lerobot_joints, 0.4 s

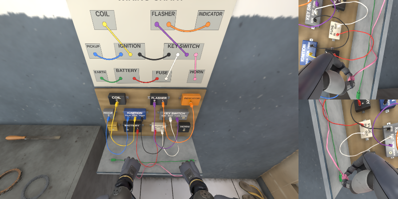R joints 16 51 -75 122 -30 -71 48, 396 -209 69, 40 -45 -80, 85 52 13, 0, tips 15 37 125, 16 59 127, 7 45 63, -10 43 56, -22 42 51. L joints 9 30 -64 121 -31 -75 27, 404 100 92, 43 41 -80, -81 58 -13, 1, tips 14 -35 125, 16 -57 126, 6 -45 63, -10 -43 56, -22 -42 51. Torso joints 819. Base. Head 0 39. Camera 136 -1 742, 78 -1 -62, -1 -100 0
{"right_j1.pos": 16.1, "right_j2.pos": 50.7, "right_j3.pos": -74.8, "right_j4.pos": 122.4, "right_j5.pos": -29.5, "right_j6.pos": -71.4, "right_j7.pos": 47.6, "right_grip.pos": 0, "right_thumb_x.pos": 14.6, "right_thumb_y.pos": 36.6, "right_thumb_z.pos": 124.9, "right_index_x.pos": 16.1, "right_index_y.pos": 58.7, "right_index_z.pos": 126.5, "right_middle_x.pos": 6.7, "right_middle_y.pos": 44.9, "right_middle_z.pos": 63.2, "right_ring_x.pos": -9.9, "right_ring_y.pos": 42.5, "right_ring_z.pos": 56.3, "right_little_x.pos": -21.9, "right_little_y.pos": 41.5, "right_little_z.pos": 51.2, "left_j1.pos": 8.6, "left_j2.pos": 30.5, "left_j3.pos": -64.1, "left_j4.pos": 120.9, "left_j5.pos": -31.2, "left_j6.pos": -75.2, "left_j7.pos": 27.1, "left_grip.pos": 1, "left_thumb_x.pos": 14.1, "left_thumb_y.pos": -35.2, "left_thumb_z.pos": 125.1, "left_index_x.pos": 16.5, "left_index_y.pos": -57.0, "left_index_z.pos": 126.5, "left_middle_x.pos": 6.5, "left_middle_y.pos": -45.1, "left_middle_z.pos": 62.9, "left_ring_x.pos": -9.9, "left_ring_y.pos": -42.9, "left_ring_z.pos": 56.3, "left_little_x.pos": -21.9, "left_little_y.pos": -41.9, "left_little_z.pos": 50.8, "t1.pos": 818.5, "forward.pos": 0.0, "left.pos": 0.0, "turn_left.pos": 0.0, "pan.pos": -0.5, "tilt.pos": 38.5}

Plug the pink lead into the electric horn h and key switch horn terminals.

{"right_j1.pos": 17.1, "right_j2.pos": 58.1, "right_j3.pos": -75.5, "right_j4.pos": 124.3, "right_j5.pos": -32.3, "right_j6.pos": -57.8, "right_j7.pos": 49.1, "right_grip.pos": 0, "right_thumb_x.pos": 15.7, "right_thumb_y.pos": 46.2, "right_thumb_z.pos": 121.9, "right_index_x.pos": 17.6, "right_index_y.pos": 48.6, "right_index_z.pos": 123.3, "right_middle_x.pos": 6.7, "right_middle_y.pos": 44.9, "right_middle_z.pos": 65.2, "right_ring_x.pos": -10.7, "right_ring_y.pos": 42.5, "right_ring_z.pos": 57.1, "right_little_x.pos": -20.9, "right_little_y.pos": 41.5, "right_little_z.pos": 52.2, "left_j1.pos": 14.6, "left_j2.pos": 23.1, "left_j3.pos": -68.7, "left_j4.pos": 121.7, "left_j5.pos": -26.8, "left_j6.pos": -71.8, "left_j7.pos": 17.7, "left_grip.pos": 0, "left_thumb_x.pos": 16.0, "left_thumb_y.pos": -45.6, "left_thumb_z.pos": 122.0, "left_index_x.pos": 17.9, "left_index_y.pos": -45.8, "left_index_z.pos": 122.6, "left_middle_x.pos": 6.5, "left_middle_y.pos": -44.3, "left_middle_z.pos": 64.8, "left_ring_x.pos": -9.9, "left_ring_y.pos": -42.9, "left_ring_z.pos": 57.2, "left_little_x.pos": -21.8, "left_little_y.pos": -41.0, "left_little_z.pos": 51.8, "t1.pos": 818.4, "forward.pos": -0.1, "left.pos": 0.0, "turn_left.pos": 0.0, "pan.pos": -0.4, "tilt.pos": 38.5}
